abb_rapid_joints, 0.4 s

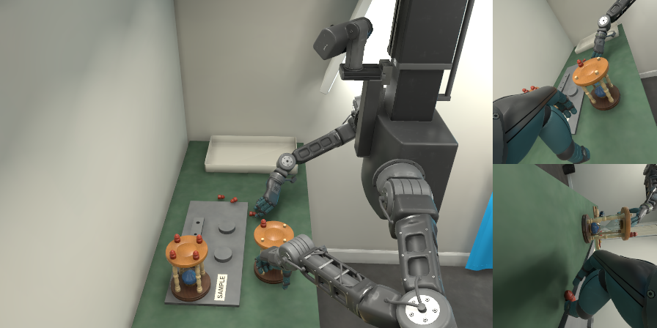R joints -20 52 -13 111 90 -33 -119, 419 -256 25, 69 9 -72, -13 99 0, 19, tips 15 23 124, 15 70 125, 6 44 74, -10 40 66. L joints 1 85 -24 139 71 -42 -4, 347 218 176, 0 -1 -100, -57 82 -1, 66, tips 15 -7 124, 21 -87 126, 4 -88 125, -12 -88 122. Torso joints 456. Base. Camera 373 1136 1184, 5 -83 -56, -100 -5 -1
T_ROB_R: MoveAbsJ [-20.1,52.3,-13.0,111.2,90.0,-32.8,-118.8], vmax, fine, tool0;
T_ROB_R: g_MoveTo 18.8;
T_ROB_R: Set_thumb [15.0,23.4,123.9];
T_ROB_R: Set_index [15.1,70.4,125.5];
T_ROB_R: Set_middle [6.3,43.8,73.8];
T_ROB_R: Set_ring [-9.8,40.5,65.8];
T_ROB_L: MoveAbsJ [0.9,84.7,-24.4,139.4,71.1,-41.5,-3.7], vmax, fine, tool0;
T_ROB_L: g_MoveTo 65.8;
T_ROB_L: Set_thumb [15.1,-6.6,124.3];
T_ROB_L: Set_index [20.7,-87.1,125.6];
T_ROB_L: Set_middle [4.3,-87.6,124.9];
T_ROB_L: Set_ring [-12.4,-87.8,121.7];
Set_torso [456.1];
Set_base [0.0,0.0,0.0];

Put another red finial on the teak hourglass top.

T_ROB_R: MoveAbsJ [-18.6,50.6,-14.1,109.4,89.7,-32.5,-120.3], vmax, fine, tool0;
T_ROB_R: g_MoveTo 18.6;
T_ROB_R: Set_thumb [14.7,23.8,123.9];
T_ROB_R: Set_index [14.8,69.8,125.4];
T_ROB_R: Set_middle [6.2,44.0,74.1];
T_ROB_R: Set_ring [-9.9,40.4,65.9];
T_ROB_L: g_MoveTo 66.4;
T_ROB_L: Set_thumb [15.0,-5.9,123.9];
T_ROB_L: Set_index [21.5,-87.1,125.5];
T_ROB_L: Set_middle [4.3,-87.8,124.9];
T_ROB_L: Set_ring [-12.4,-87.6,121.7];
